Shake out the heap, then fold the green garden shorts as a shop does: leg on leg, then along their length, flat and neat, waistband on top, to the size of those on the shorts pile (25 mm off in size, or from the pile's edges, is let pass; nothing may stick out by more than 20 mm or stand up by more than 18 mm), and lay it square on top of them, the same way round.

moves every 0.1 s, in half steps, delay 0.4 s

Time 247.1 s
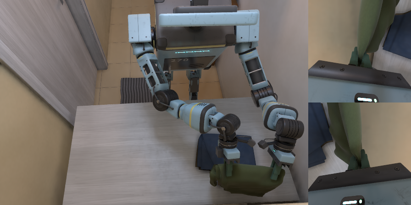C562 R567723282506570428505428431010e506712364 L611723279485569430514572568010e630731378

R499528514497502500500 L502526514
R498530516497500500500 L502526517497500500500
R497532523496500499500 L503530522496500499500
R499536532 L503532530493500500500e505538539
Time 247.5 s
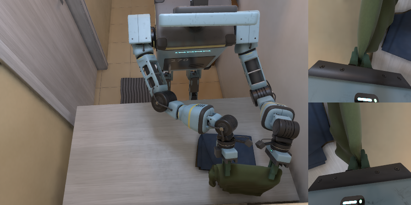C562 R567727283507568427506427432010e505717365 L611727280485569429513573567010e631735381

R501536536497500500500 L503532532
R500534533494502501500 L503532532494500501500
R498522519 L503518520
R498508506
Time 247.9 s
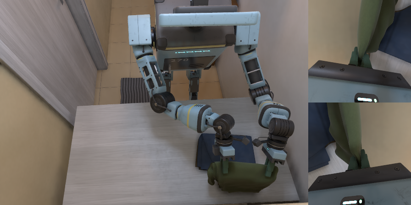C562 R568734287507566425505425434010e502723367 L612735284485567427513574566010e632741387

R497500500
hold
L500498500
hold
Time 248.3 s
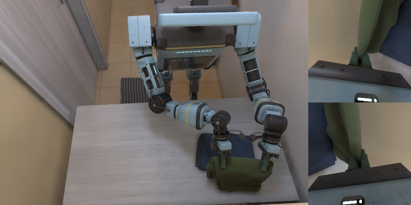C562 R568741293506564423505423436010e500730370 L612741290484564425512576563010e633748395

hold
hold
hold
hold
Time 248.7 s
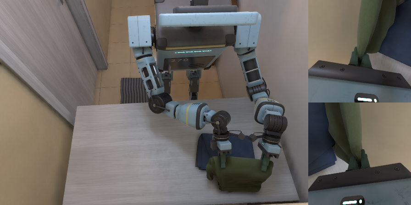C562 R568741293506564423505423436010e500730370 L612741290484564425512576563010e633748395

hold
hold
hold
hold
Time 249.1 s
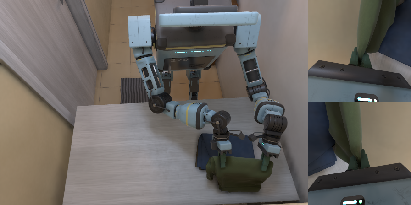C562 R568741293506564423505423436010e500730370 L612741290484564425512576563010e633748395

hold
hold
R498514516497500500500 L501510516496500499500
R499528534496500499500 L503524532493500500500
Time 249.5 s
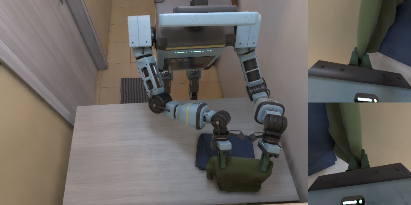C562 R568741293506564423505423436010e500730370 L612741290484564425512576563010e633748395

R500534543493500500500 L504532541492500501500
R499534542493500500500 L504530541492500501500
R500536543494502501500 L503534542493500500500
R501538546494502501500 L503534545493500500500
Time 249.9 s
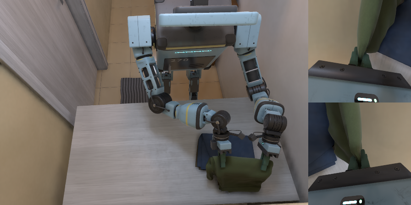C562 R568742294507563423505423437010e500731371 L612742292484564425513577563010e634749397

R498538549493502500500 L504534548492500501500e504528568
R498536549493500500500 L502534547492500501500
R498536546493500500500 L502534544492500501500
R500536543493502500500 L503532542492500501500
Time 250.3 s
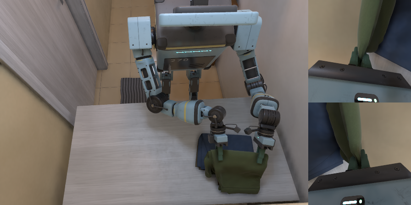C562 R569750303507559420505420441010e497740375 L613750301484560422512580559010e636756409

R500536543494502501500e490522520 L503532542492500501500
R499534542494502501500 L503532540492500501500
R498532536493502500500 L501530536493500500500
R499532532493500500500 L501528531493500500500
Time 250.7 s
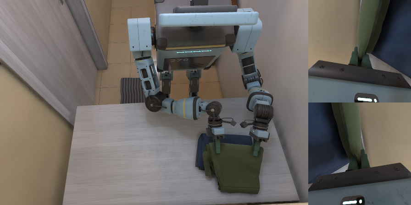C562 R569758314508555417504416445010e494747381 L613758311483556419511583554010e637761424

R497530530493500500500 L500528530492500501500
R498528529494502501500 L499524527492500501500
R498518519496502502500 L500512517
L501502506497500500500e494502511
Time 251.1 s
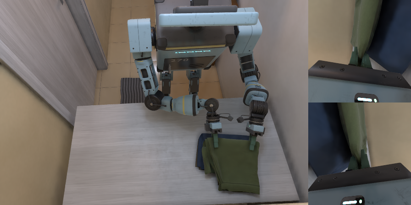C562 R570765322507551414503414449010e492752386 L614765320483551416510586550010e637764437

hold
hold
hold
hold
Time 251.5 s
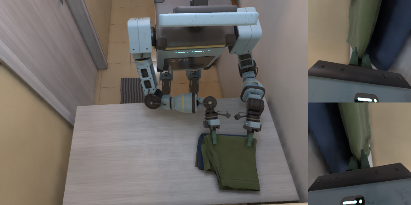C562 R570770327508547412503412453010e491755390 L614770325483548414510588547010e636764446

R497508508497500500500 L498506506497500500500
R496516515496500499500 L499514514494500501500
R497520520496502499500 L501516518493500502500
R498520519496502499500 L501516518494500501500
R498518516 L501514516494500501500
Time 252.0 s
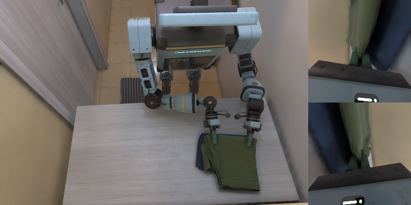C562 R570770328507547412504412453010e491755390 L614771325483548414509588547010e636764446

R496514515497500500500 L500510513
R496512515 L500508513
R498512513499502502500 L500508513496500499500
R497508510 L500504507
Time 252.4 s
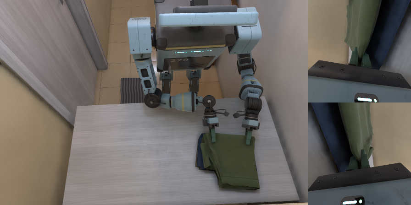C562 R570774331508544410503410456010e490757392 L615774329483545412509589544010e635764452

hold
hold
R497502500
hold
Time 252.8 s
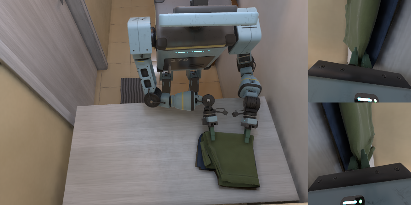C562 R570777334508542410503409458010e490758394 L615777332483543411509590542010e635764456

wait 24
R496500499500500500510 L498498499500502500510
R497496498500500500516 L498494496500502500516
R498494496 L498496496502500501500
R499496494502502501511 L498496496502500501510
R499492494 L499492494
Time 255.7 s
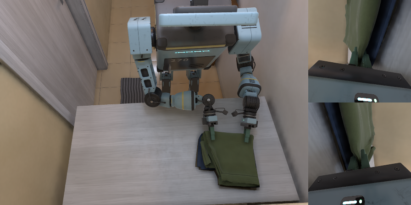C562 R571777335508542410503409458010e490758394 L615777332483542411509591541010e635764457

R500496497 L498496496
hold
R500498503 L498498503
R501500518 L497500518
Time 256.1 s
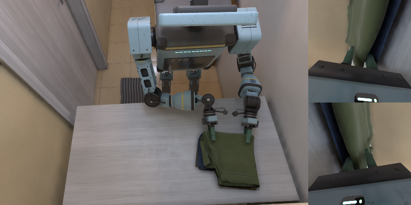C562 R570775334508542409503409458036e490758394 L615775331482542411508591541035e636763455

R501502531e498504506 L499502532e495496534
R502502537 L499502537
R502502537 L501504538
R504502538 L501504541
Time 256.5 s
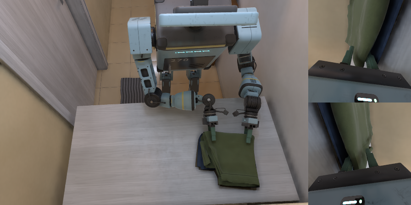C562 R570774334507542410503409458036e490758394 L615774331482543411509590542036e636763455

R504500541 L500504543
R503500542 L500502543
R501498538 L501496538
R501488526 L501488526
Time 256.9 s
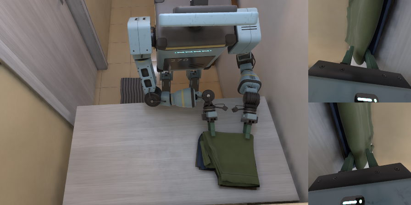C562 R570775341507542410503409458036e490759396 L615774338482542411508591541035e636762463

R500478513502500501500 L500478513
R501474506 L500472507503500500500
R500470500503500500496 L499470502503500500496e500502493
R499460484506500499500 L499460482506500499500e504512465
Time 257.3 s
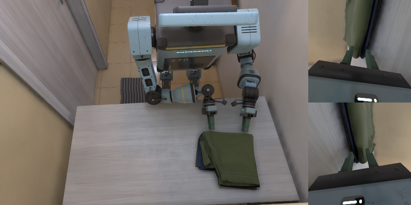C562 R571775350507542410503409458036e491761400 L616775347482542411508591542036e637758472

R498452463509500502492 L499452462508500499492
R497448450509500502500 L497446450508500499500
R499448449510500500496e512474461 L497446450510500497488
R496446449514500501500 L496446449514500498500
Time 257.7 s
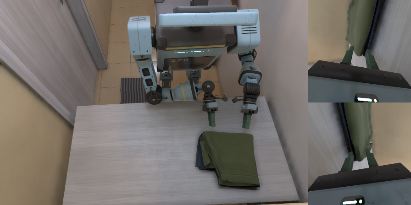C562 R571769352507543410503410457035e492761400 L616769349482544412509590543036e638758473

R495446446519500502496 L495446444517500498494
R498446443519500502500 L496446442520500497500e516486369
R496446442519500502496 L498446443521500496496e509476369
R496446442520500503500 L496446442521500496500
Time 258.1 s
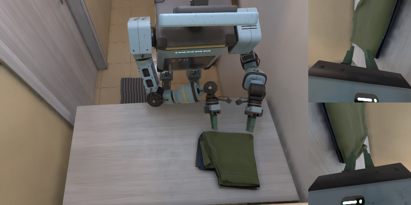C562 R571758342507550413504413451023e494756393 L615758340483550415510587548026e642761456

R495446444522500501496 L496446442521500496495
R497446445520500500500 L497446445521500496500
R497450448519500502500 L496448449520500497500
R498470466 L497466468511500498500
